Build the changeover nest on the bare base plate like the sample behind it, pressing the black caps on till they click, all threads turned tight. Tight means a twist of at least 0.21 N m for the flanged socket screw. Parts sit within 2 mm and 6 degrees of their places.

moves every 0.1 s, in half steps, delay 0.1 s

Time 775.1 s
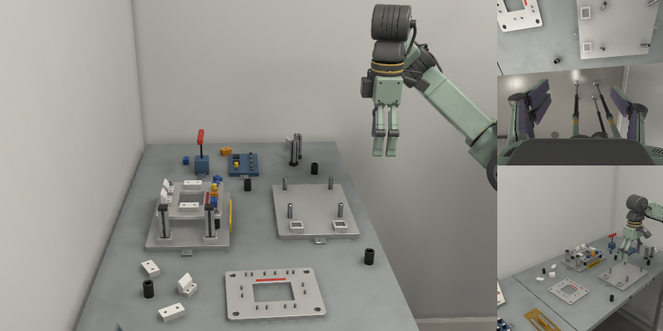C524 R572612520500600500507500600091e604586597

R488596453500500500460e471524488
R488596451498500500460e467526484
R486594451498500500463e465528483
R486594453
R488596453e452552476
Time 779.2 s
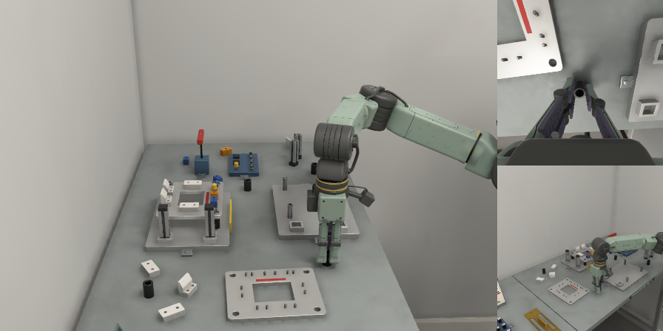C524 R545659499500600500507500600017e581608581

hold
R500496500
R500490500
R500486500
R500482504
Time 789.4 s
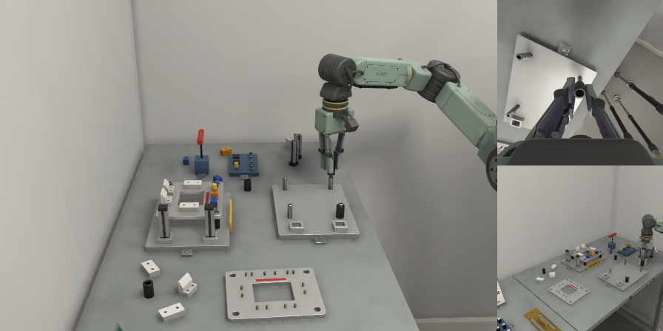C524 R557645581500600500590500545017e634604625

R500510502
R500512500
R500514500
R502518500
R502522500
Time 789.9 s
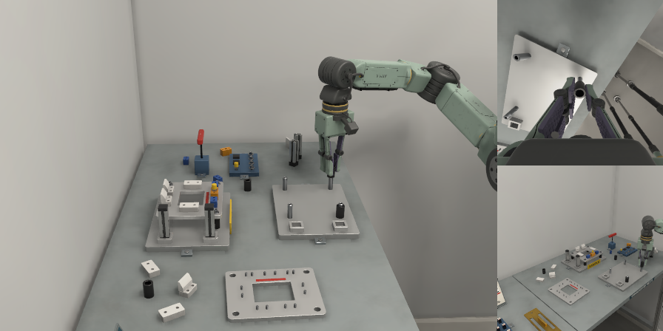C524 R557648581500600500590500545017e634605626

R500526500
R500528500
R500528500
R500526500
R500518500
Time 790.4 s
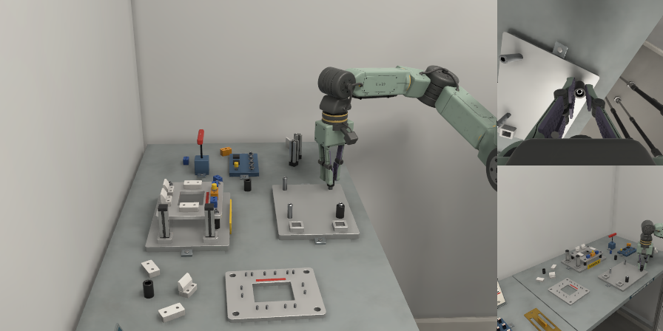C524 R558654581500600500590500545017e634609627

hold
hold
R500502500500500500512
hold
hold
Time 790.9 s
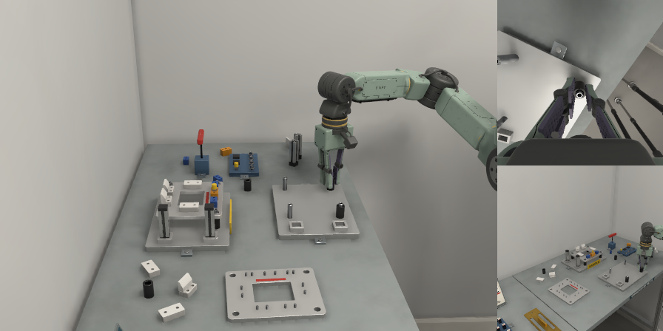C524 R558656581500600500590500545022e634609627

hold
hold
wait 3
R500490500
R500480500
R500470500
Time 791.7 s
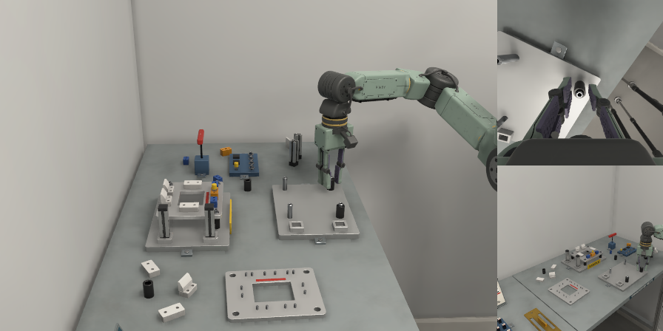C524 R558654581500600500590500545029e634608627

R498464500500500500507
R486448503
R470436504
R442438506
R418452508
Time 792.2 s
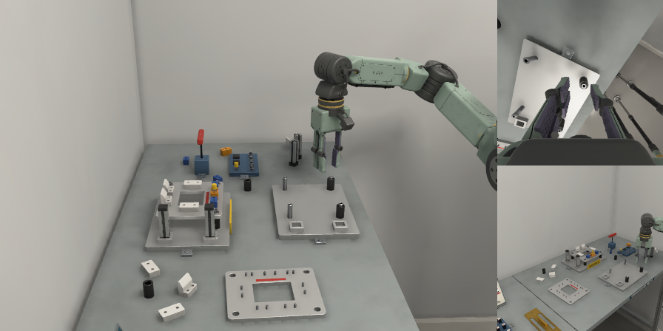C524 R551641582500600500590500545036e629602623

R401476512
R393492512
R391506512
R391512512
R401524512
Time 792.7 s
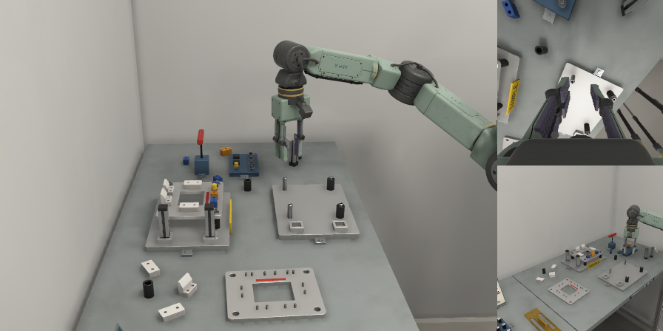C524 R525638585501600500590499544036e607602611

R415532511
R427540510
R434546509
R442548508
R454544505
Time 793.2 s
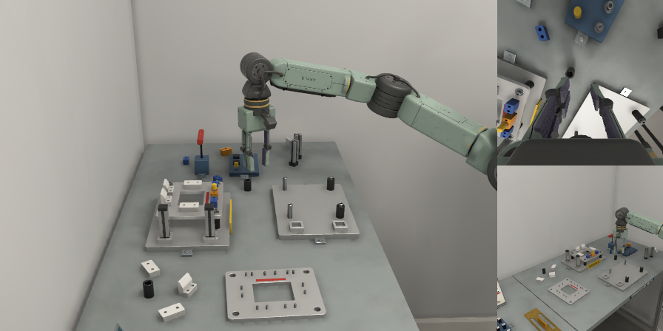C524 R506648587501600500590499545036e593607599

R472530504
hold
hold
hold
R500516500
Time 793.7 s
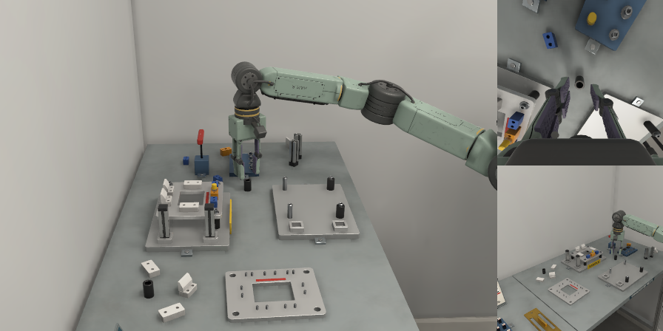C524 R503651588500600500590500545036e591609597

R500530500
R500542500
R500538500
R500524500
R500508500
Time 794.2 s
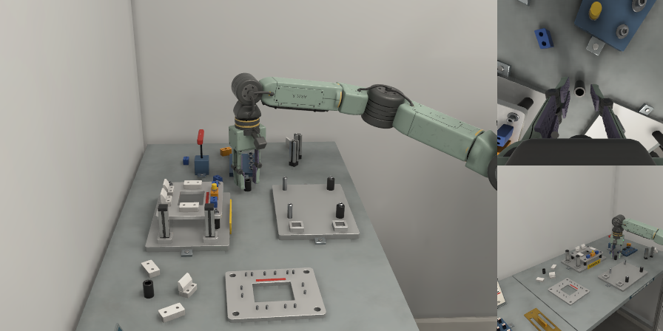C524 R503659588500600500590500545036e591613600

hold
R500500500498500502464
hold
R500500500500500500500
hold
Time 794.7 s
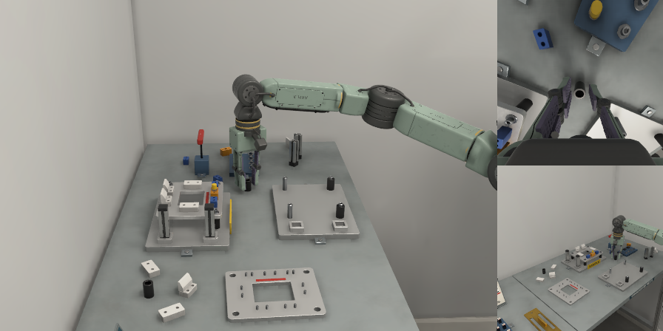C524 R503659588499600500590501544023e592613600

hold
hold
hold
hold
hold
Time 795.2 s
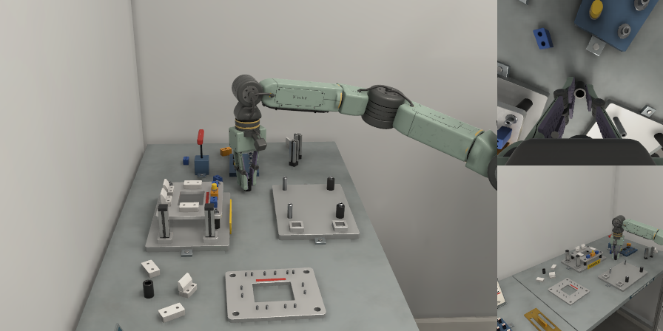C524 R503659588500600500590500545017e592613600

hold
R500494500
R500490500
R500486500
R502480500
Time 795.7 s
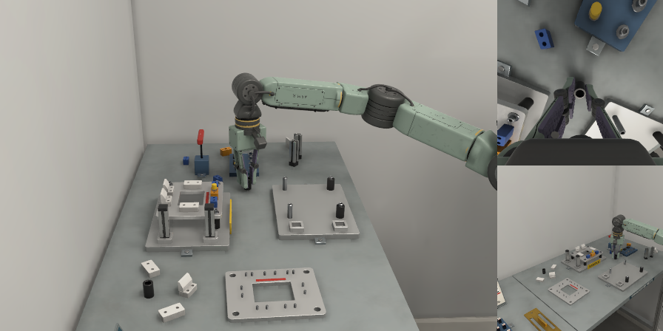C524 R503658588500600500590500545017e592612600

R514460495
R529438492
R547424486
R563426483
R577456478
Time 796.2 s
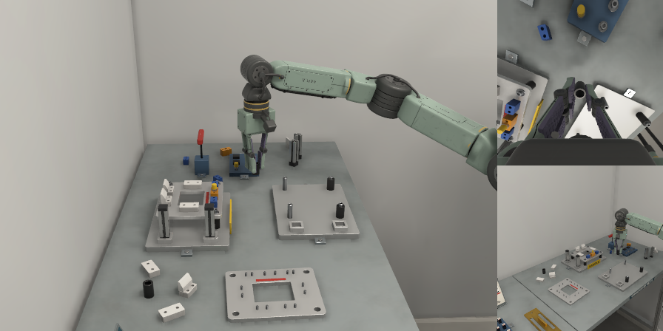C524 R512643585499600500590501545017e598605603

R584490476
R573520480
R553530484
R527522492
hold
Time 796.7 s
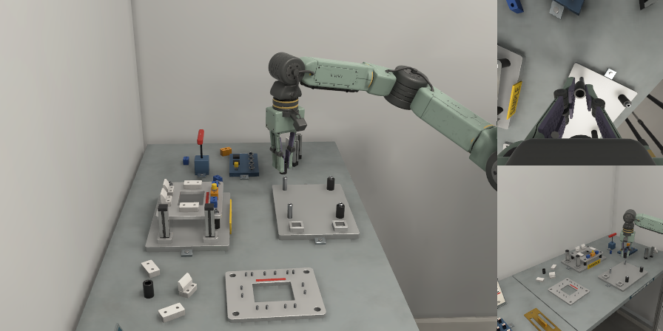C524 R527645581499600500590501545017e609605613

hold
hold
R500508500
R500514500
R500518502
R498520502
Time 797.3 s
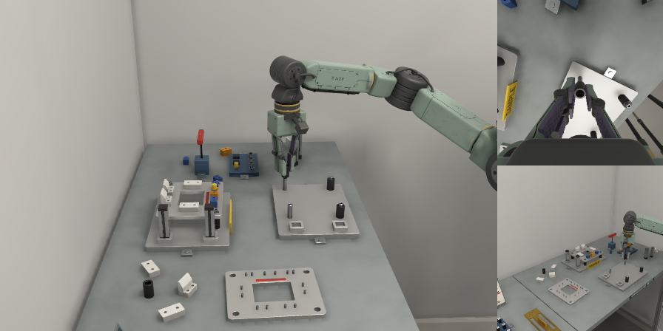C524 R527647580500600500590500545017e609606614

R500526500
R500532500
R500536500
R500534500
R500522500
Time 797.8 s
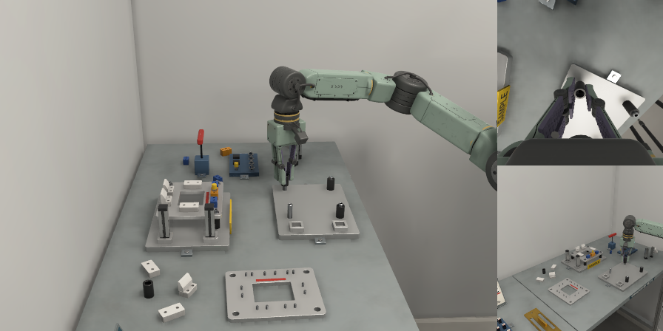C524 R527654581500600500590500544017e610609615

hold
hold
R500502500500500502512
hold
hold
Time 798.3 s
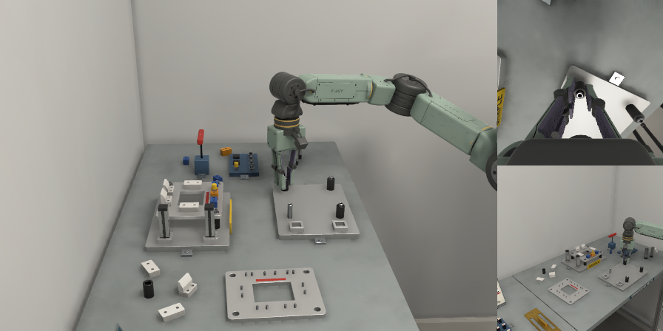C524 R527656581499600500590501544021e610610616

hold
hold
hold
R500476500
R500452500
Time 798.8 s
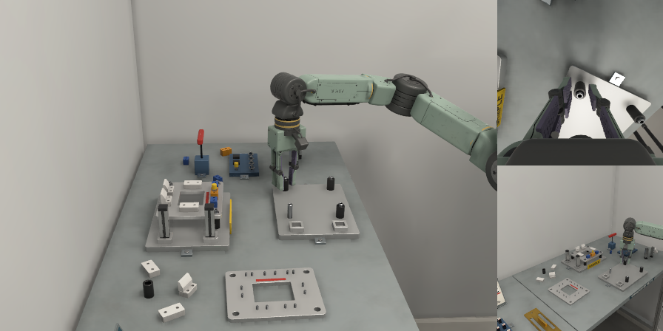C524 R527655581499600500590501544029e610609616

R500428500
R500420500
R500414500
R500420500
R500434500
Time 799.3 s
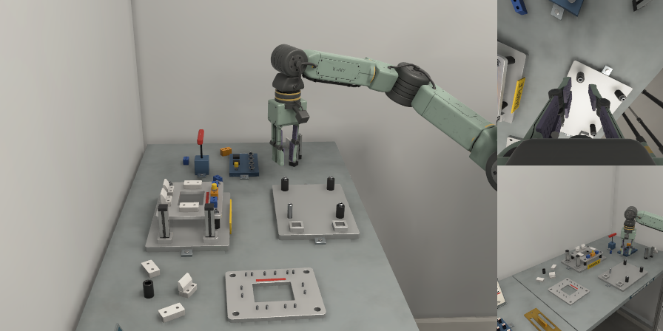C524 R527635581498600500590501544029e609600611

R500450500
R500474500
hold
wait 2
R500500500
B503502499
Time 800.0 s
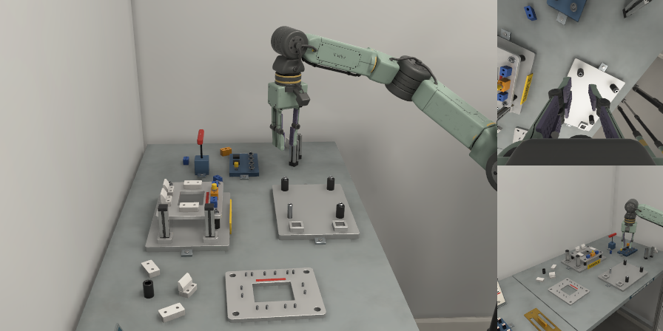C524 R527628581499600500590501544029e609597609

B512507498
B524514496
B537522493
B547528491
B553531490
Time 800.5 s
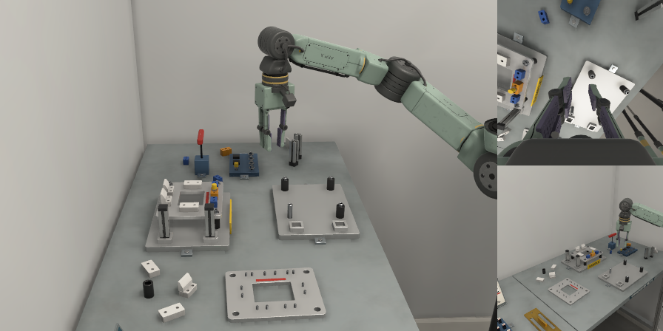C524 R514628577498600500590501543029e596597604

B556532490
B553531491
B547527492
B538522493
B527515494
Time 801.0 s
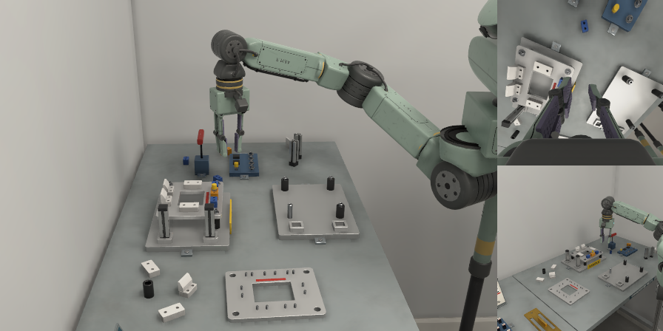C524 R489629570499600500592501540029e571597595

B513508497
hold
hold
hold
hold
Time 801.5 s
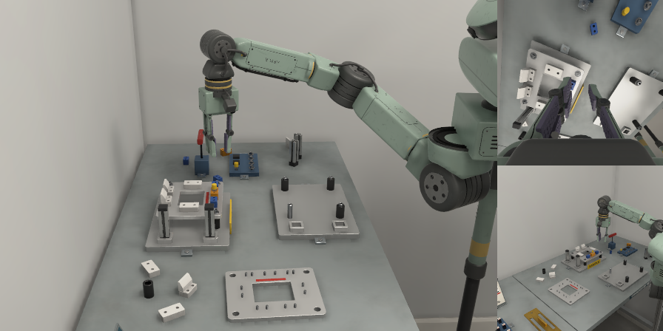C524 R486628570499600500592501540029e569597594

hold
hold
R490502471500500500507
R482504440
R472506413
R469508403
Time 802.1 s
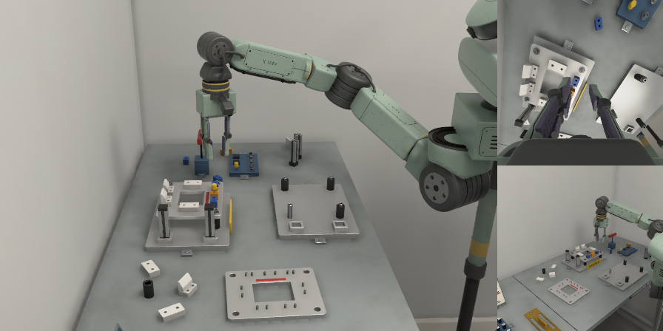C524 R483629562499600500592501540036e563597590

R469508399
R468508395
R468508397
R468508395
R466508396
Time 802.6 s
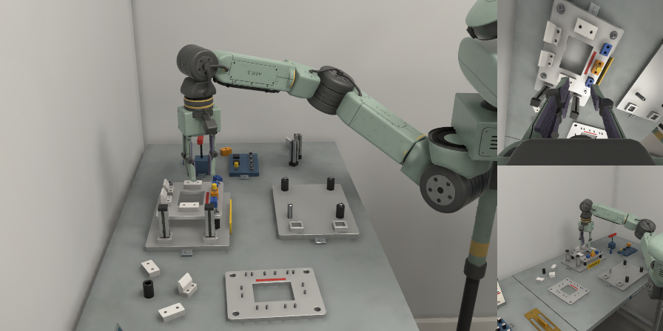C524 R475631536499600500592501540036e550596576

R466508398
R469508399
R469508399
R468510395
R468514397500500500500
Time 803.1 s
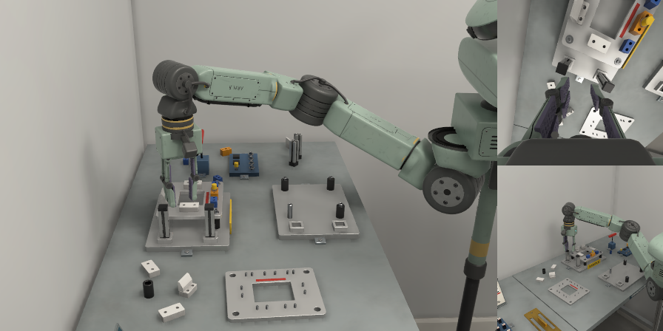C524 R466633509499600500592501539036e538597555

R469522403
R470528409
R475534421
R479538430
R480542440
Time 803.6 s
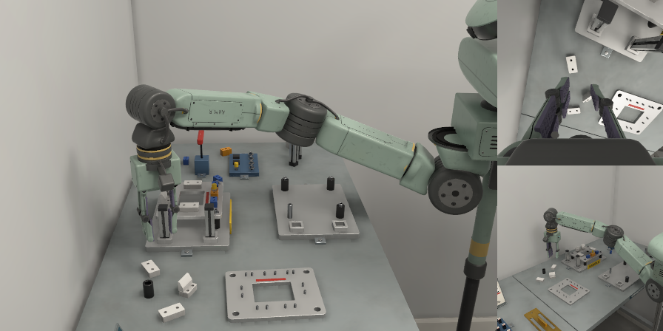C524 R459640486500600501592500540036e531602534

R480548442498500500500
R484546452
R487542461
R493524477
hold
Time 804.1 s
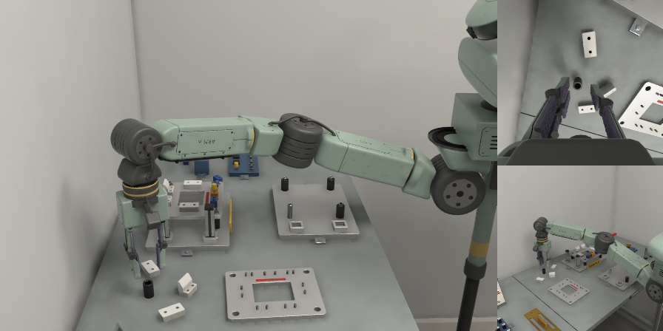C524 R455651473500600500592500539036e529608523

R500500500
hold
R500504500
R500516502
R500530502
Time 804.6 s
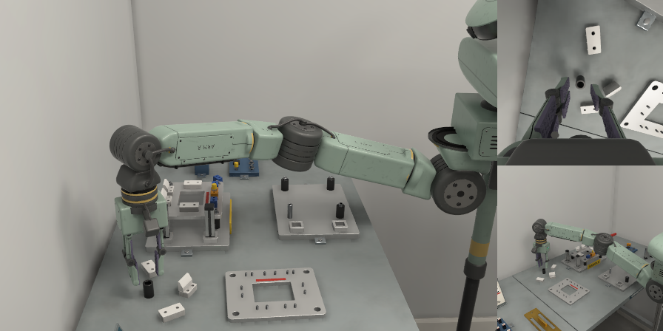C524 R455652473499600500592501539036e528609524

R500538502
R500536500
R500524500
hold
hold
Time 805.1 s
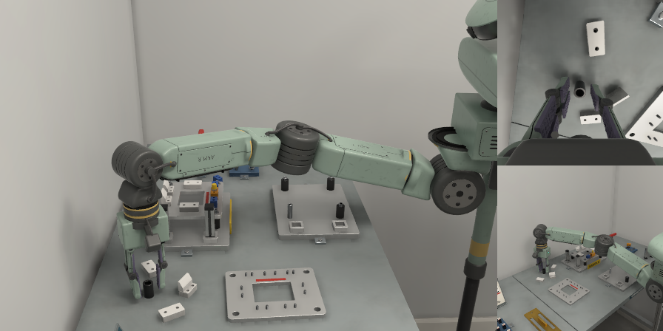C524 R455659473500600500592501539036e528612526

R500500500500500500464
R500500500
hold
hold
hold
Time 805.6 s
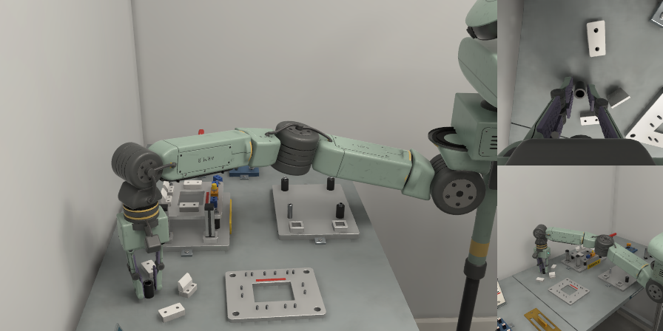C524 R455659473500600500592500539018e528612526

hold
hold
hold
hold
hold
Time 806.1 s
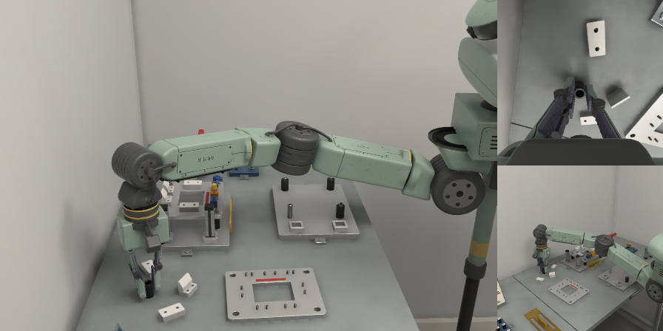C524 R455659473500600500592501539017e528612526

R500494500
R500490500
R500486500
R504482501
R518466516
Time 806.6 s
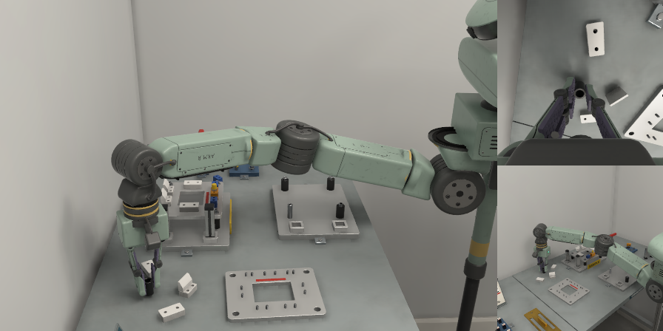C524 R455657473500600500592501539017e528610526

R535450536
R553440554
R567444564
R572458569
R576472575
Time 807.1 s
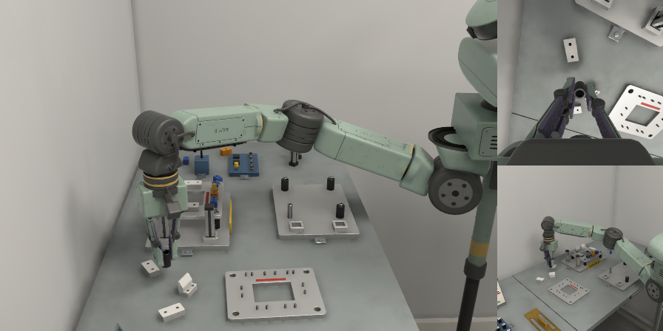C524 R467645484498600500592502539017e534602548

R579486576
R581496578
R581500576
R583500578
R581500576
